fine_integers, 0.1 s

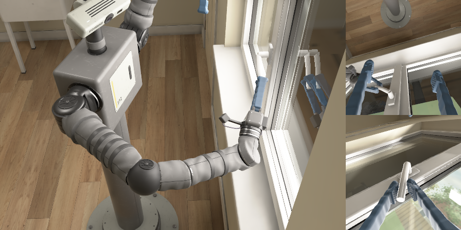R 595 45 1261, -2 90 44, 18 -43 88, 16. L 384 162 1466, 0 0 -100, 9 100 0, 124. Camera 689 -960 2102, -27 65 -71, 94 34 -4
59502,4489,126057,-1129,-15747,-25206,1633,38418,16166,146637,1370,31379,-35,12400

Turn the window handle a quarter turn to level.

60177,2838,129951,-498,-18115,-24234,0,38367,15988,146703,1364,31375,-8,12400
